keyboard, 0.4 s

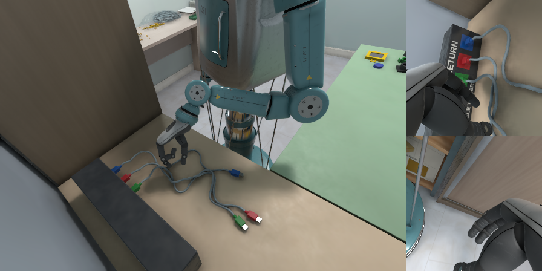R -54 724 1005, 26 96 13, -86 29 -43, 43, tips 15 18 124, 21 76 125, 4 76 125. L -133 485 379, 8 91 -40, 97 2 23, 16, tips 15 -25 124, 16 -69 125, 6 -43 74. Base. Camera 1339, -7 70 71, 99 10 0

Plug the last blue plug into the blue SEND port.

L> d72 f9 s2 q15
